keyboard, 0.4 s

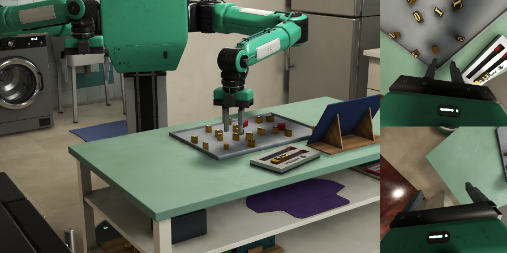R -319 349 1695, 0 100 0, 99 0 12, 110. L 120 510 1663, 1 100 -1, 92 -1 -40, 34. Base. Camera 1450, -1 29 96, 100 2 0

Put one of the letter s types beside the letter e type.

L> a81 f3 w63 q12
